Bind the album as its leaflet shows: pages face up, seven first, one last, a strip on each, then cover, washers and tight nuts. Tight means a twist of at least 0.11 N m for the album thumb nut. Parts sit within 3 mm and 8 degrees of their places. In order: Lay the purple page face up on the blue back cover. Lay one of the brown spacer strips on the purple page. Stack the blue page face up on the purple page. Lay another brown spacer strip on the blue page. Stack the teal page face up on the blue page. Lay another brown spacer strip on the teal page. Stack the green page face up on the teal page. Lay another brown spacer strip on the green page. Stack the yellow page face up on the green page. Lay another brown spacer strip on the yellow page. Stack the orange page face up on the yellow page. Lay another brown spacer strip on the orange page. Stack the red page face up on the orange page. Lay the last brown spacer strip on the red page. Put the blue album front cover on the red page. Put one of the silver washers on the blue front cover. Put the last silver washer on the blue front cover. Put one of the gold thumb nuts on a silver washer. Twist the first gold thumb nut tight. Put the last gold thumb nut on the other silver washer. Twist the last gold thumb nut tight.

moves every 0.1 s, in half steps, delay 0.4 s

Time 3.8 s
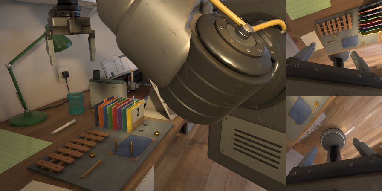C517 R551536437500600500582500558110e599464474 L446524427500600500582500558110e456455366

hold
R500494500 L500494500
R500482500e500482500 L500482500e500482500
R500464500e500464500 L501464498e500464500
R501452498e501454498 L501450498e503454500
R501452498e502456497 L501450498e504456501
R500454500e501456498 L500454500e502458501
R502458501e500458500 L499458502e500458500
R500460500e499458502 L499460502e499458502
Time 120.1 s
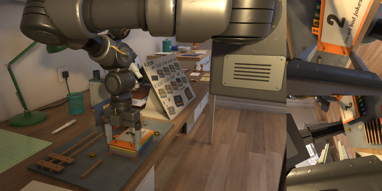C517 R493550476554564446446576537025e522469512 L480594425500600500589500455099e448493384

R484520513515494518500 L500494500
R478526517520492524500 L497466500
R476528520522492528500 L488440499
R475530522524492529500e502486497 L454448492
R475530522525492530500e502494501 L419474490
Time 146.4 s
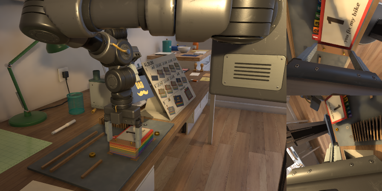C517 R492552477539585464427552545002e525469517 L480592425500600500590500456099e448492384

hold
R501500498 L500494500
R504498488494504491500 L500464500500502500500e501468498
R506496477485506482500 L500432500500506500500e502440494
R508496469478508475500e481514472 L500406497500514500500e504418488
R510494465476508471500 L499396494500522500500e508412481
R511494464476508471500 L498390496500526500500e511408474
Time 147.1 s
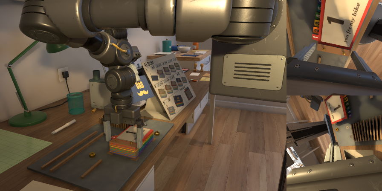C517 R492552477539585464427552545002e525469517 L480592425500600500590500456110e448492384

R511494464476508471500 L498392496498526499500e515412472
R510492465475508470500 L498390496498528499500e520412468
R508492464475508470500 L501392498500528500500
R508494464476510471500 L516408516500528500500
R508492464476510471500e498542506 L529432535498526499500
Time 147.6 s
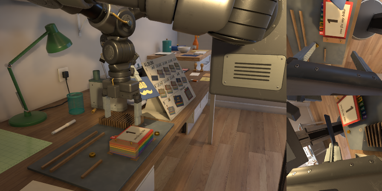C517 R494551470553567448444574538002e520474510 L480568425500600501582501443110e450472380

R509492467475510470500e502548521 L540468548498520499500
R508492471475510470500e507552522 L539498549500512500500
R505492469475510473500e505556523 L524506532500506500500
R503492468475508473500e512562525
R502492470480506476500e511556522
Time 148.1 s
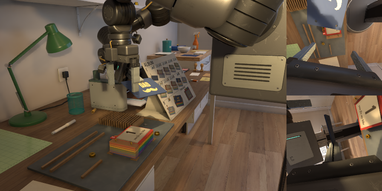C517 R496549460562538431470592523002e516484504 L483543427500600500566500425110e456452377

R503494478485506482500e511544520
R503496490493504490500e510526514
Re505510503
hold
hold
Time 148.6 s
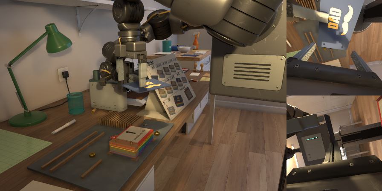C517 R498547452563506422495600504002e518499510 L488543434500600500561500421110e459451385

hold
hold
L502518501
L503532500
L503526500
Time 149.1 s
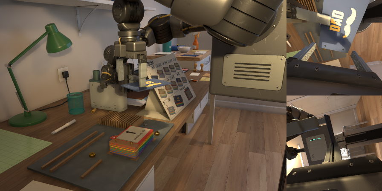C517 R498546450562500421500600500002e519502511 L488543434500600500561500421110e458451385

L500510500
hold
hold
L502498501500500500478
hold
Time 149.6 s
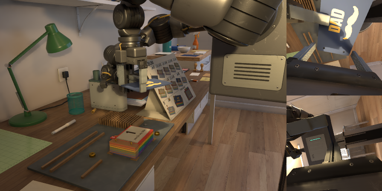C517 R498546450562500421500600501002e519502511 L488547434500600500561500421110e457455386

L500500500
hold
hold
hold
hold
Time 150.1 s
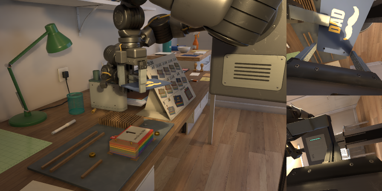C517 R498546450562500421500600501002e519502511 L488547434500600500561500421099e457455386

hold
R500500500498500499523
hold
hold
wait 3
R497500505 L502500497
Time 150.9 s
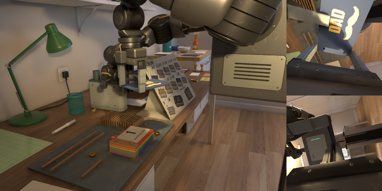C517 R498546450562500421500600500016e519502511 L488548434500600500561500421099e457455386

R483500525 L518500478
R468500546502500504500 L530504460500498500500
R471502551509498511500 L519528459500488500500
R486504544518494520500 L498556469500476500500e480538493
R495506538522492525500 L481574482500470500500e477556498
R501508533522492528500 L471580492500468500500e477566501
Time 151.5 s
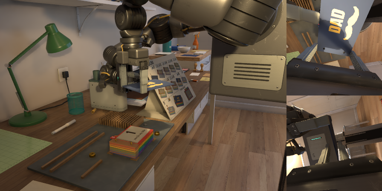C517 R496547454562500421500600500025e518502510 L491548431500600500561500421099e457455386

R504508530522492528500 L469580495500466500500
R504506530522492528500 L469580495500466500500
R504506530523492526500 L469582495500472500500
R502506531522492528500 L471584499502476501500
R501506533524490529500 L477574501502484501500
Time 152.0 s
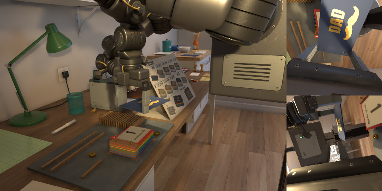C517 R493548465563525427480597516025e518491510 L488564425500600500578500438099e453466385

R500506532523492526500 L485558504
R502504526519494521500 L493532503e501520506
R502502518513494516500 L499510502e503500507
R500500510507496510500 Le500498500
hold
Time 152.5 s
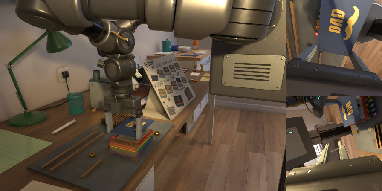C517 R493550473558554439455583532025e520476512 L481585425500600500590500456099e448485383

hold
L500500500
hold
L500502500
L500506500
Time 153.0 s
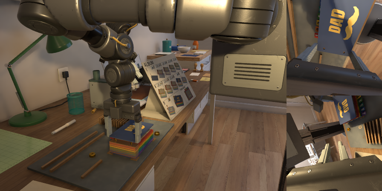C517 R493550476554565446446576537025e522468512 L480588425500600500590500456099e448488384

L500510500
L502510501
L502510501
L500510500
L500508500
hold
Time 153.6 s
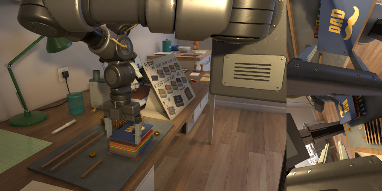C517 R493550476554565446446576537025e522468512 L480589425500600500590500456099e448489384

hold
hold
hold
hold
hold
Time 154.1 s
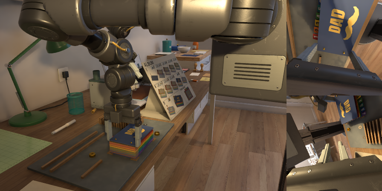C517 R493550476554565446446576537025e522468512 L480591425500600500590500456099e448491384

hold
L500500500500500500514
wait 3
R494502505504500505525
R480506515511496512500
R467510526518494520500 L502484504500500500460
R458512532522492525500 L505458513500500500460
R455512532524492529500 L514454539500500500460
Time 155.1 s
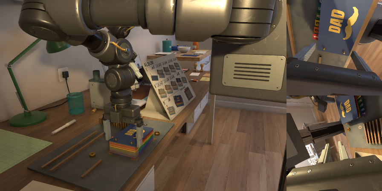C517 R493550476554565446446575537025e522468512 L480591425500600500590500456110e448491384

R453512535525492530500 L524474573500500500460
R453512538525492530500e496492485 L532494596500500500460e539496591
R452512537524492529500e497498490 L535502603500500500460
R452510537524490529500e500500497 L532502604500500500467
R451508534525490530500 L533502602
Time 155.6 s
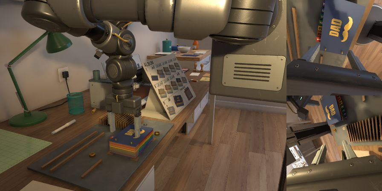C517 R483553483541583462429555545050e521464507 L482584431500600500590500456078e449486387

R453508533525492530500e501504506 L534506597
R454508534524492529500e501512513 L533518592
R457508533522492525500e502510511 L524534571
R464506526518494520500e502510511 L511550537
R475502514512496514500e502512511 L501546508
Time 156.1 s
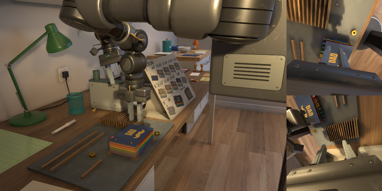C517 R470556493518597484415524547050e521463504 L491585458500600500590500456024e460487411

R489500505e503504507 L498522499
L500506497
hold
hold
hold
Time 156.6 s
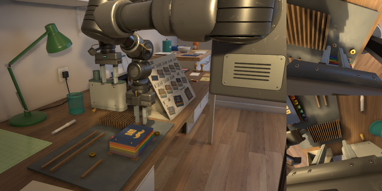C517 R461558499500600500410500544050e521466507 L495594470500600500590500456024e470495423

L500518500
L500536500
L502538501
L499528502
L500518500
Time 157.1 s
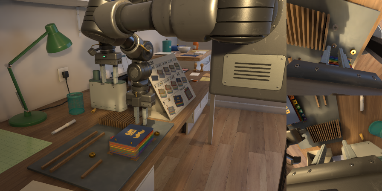C517 R461558499501600500410501544050e521466507 L495595470500600500590500456024e470495423

L500508500500498500486
hold
hold
hold
hold
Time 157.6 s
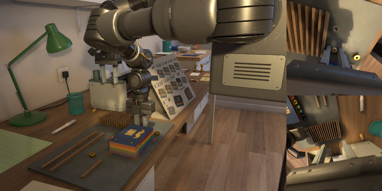C517 R461558499501600500410501544050e521466507 L495602470500600500590500456024e471501424

hold
hold
hold
L500496500
L500470500
L500442497
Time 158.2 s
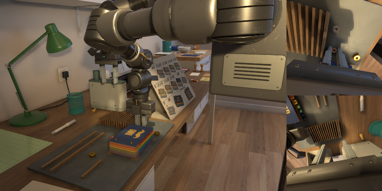C517 R461558499501600500410501544050e521466506 L495602470500600500590500456016e471501424

Re502500501 L499422492e490438490
L498418479
L491444450
L486478419
L482496404
L482498401
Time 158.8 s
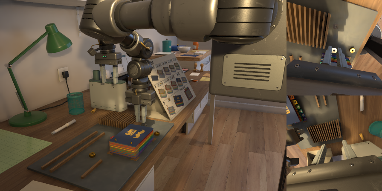C517 R461558499501600500410501544050e521466507 L495590469500600500590500456016e469494422

L484498401e459490430
L486500402e464488430
L485500404
L485502406
L487512422
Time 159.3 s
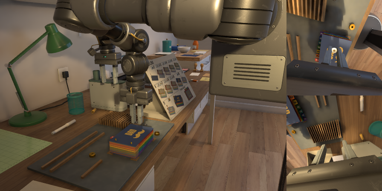C517 R461558499501600500410501544050e521466506 L490584444500600501590500456016e456487403

L491520447
L496514475
hold
L500500500
hold
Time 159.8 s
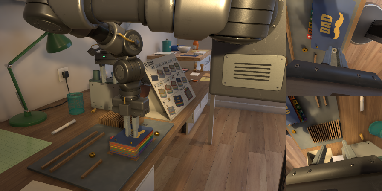C517 R461558499501600500410501544050e521466507 L487586424500600500590500456016e449487388

hold
L501504498
L502508501
L502510501
L500508500
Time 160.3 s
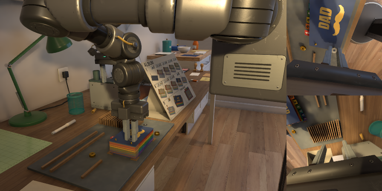C517 R461558499501600500410501544050e521466507 L487587422500600500590500456016e449489385

L500510500
L500508500
L500506500
hold
hold
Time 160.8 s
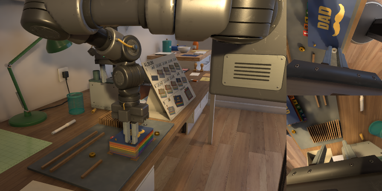C517 R461558499501600500410501544050e521466506 L487589422500600500590500456016e449490385

hold
L500498500500500500515
hold
hold
hold
hold
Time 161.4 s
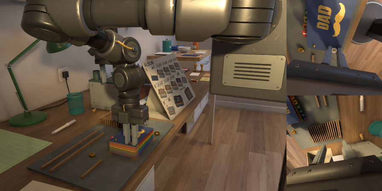C517 R461558499501600500410501544050e521466506 L487591422500600500590500456016e449492385

hold
L502486504500504500500
L504462512500510500500
L507458532500522500500
L513478558499542502500
L517496583499560502500e532490579
L521502598500570500500e539490587
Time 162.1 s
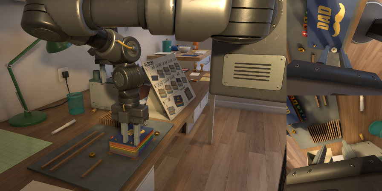C517 R461558499501600500410501544050e521466506 L487589422500600500589500455031e449491385

L521502605500574500500
L521502605500576500500
L522502604501576498500
L521500605503576500500
L521500605502576501500
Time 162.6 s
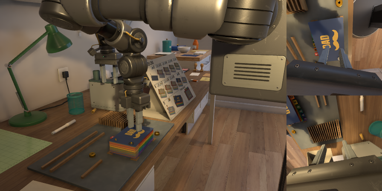C517 R461558499501600500410501544050e521466506 L490584439500600500563500423031e455485400

L521500603502576501500e572488575
L521506595502570501500
L517516580502558501500e558520553
L509532553502538501500e539542535
L504550522501518498500e516552516
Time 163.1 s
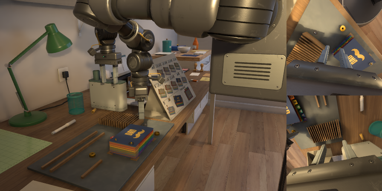C517 R461558499501600500410501544050e521465506 L496585467500600499499499400031e469484422

L499548504e501548506
L498526499502500501500
hold
hold
hold
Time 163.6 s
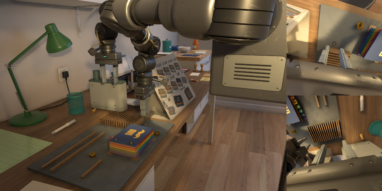C517 R461558500500600500410501544050e521466506 L499591485500600499456500410031e482491434

L500518500
L500536500e503536502
L503540500e503544500
L500530500e501534498
L500518500
